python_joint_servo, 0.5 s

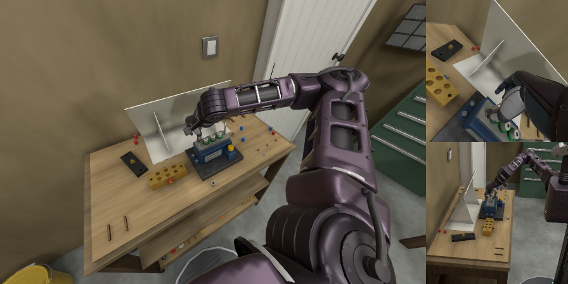R joints 114 62 -113 129 62 -65 70, 463 -182 178, 1 0 -100, 100 9 1, 22, tips 12 15 104, 13 64 106, 6 36 62, -8 34 55, -18 33 50. Torso joints 660. Base. Head -32 47. Camera 118 -45 541, 58 -36 -73, -53 -85 0
arm.servo_j([1.989, 1.087, -1.974, 2.260, 1.080, -1.136, 1.219])
arm.gripper.move(0.022)
arm.move_thumb(0.012, 0.015, 0.104)
arm.move_index(0.013, 0.064, 0.106)
arm.move_middle(0.006, 0.036, 0.062)
arm.move_ring(-0.008, 0.034, 0.055)
arm.move_little(-0.018, 0.033, 0.050)
torso.move(0.660)
base.move(0.000, 0.000, 0.000)
head.move(-0.558, 0.819)

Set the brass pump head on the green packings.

arm.servo_j([1.990, 1.054, -1.960, 2.268, 1.077, -1.174, 1.287])
arm.gripper.move(0.023)
arm.move_thumb(0.013, 0.015, 0.104)
arm.move_middle(0.006, 0.037, 0.062)
base.move(0.000, 0.000, -0.001)
